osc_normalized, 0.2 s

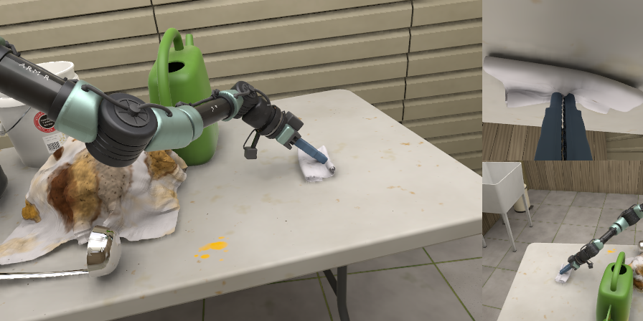R 589 -341 18, 45 -54 -71, 77 64 0, 2. Camera -149 -588 444, 75 47 -47, 47 -87 -12

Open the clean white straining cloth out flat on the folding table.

[-0.020, 0.023, 0.067, 0.007, 0.000, 0.000, 0.97]
